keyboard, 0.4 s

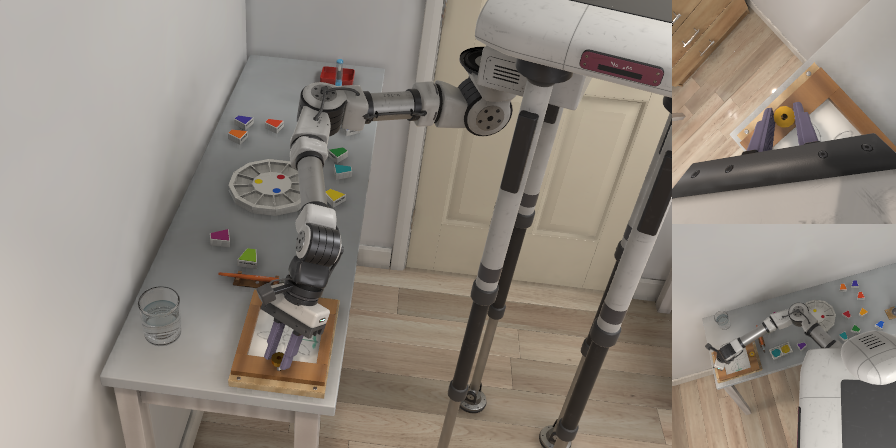R -47 1037 903, -28 89 -36, -79 0 61, 26. Base. Camera 1099, 3 63 78, 100 -5 0

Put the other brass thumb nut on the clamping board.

> f5 x26
